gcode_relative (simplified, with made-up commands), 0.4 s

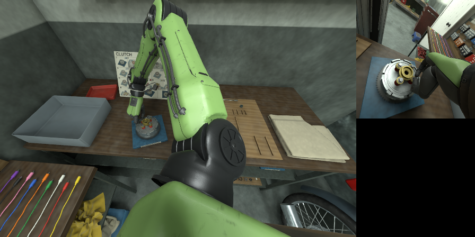R 425 -346 94, 0 -2 -100, -10 99 -2, 0, tips 18 35 106, 19 56 108, 6 44 64, -10 42 57. Base. Head -66 52. Camera 81 -68 611, 25 -56 -79, -91 -41 0

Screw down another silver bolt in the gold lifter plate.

G91 G1 X0.2 Y-0.3 Z0.1 A1.5 B1.2 C-14.6 S0.0
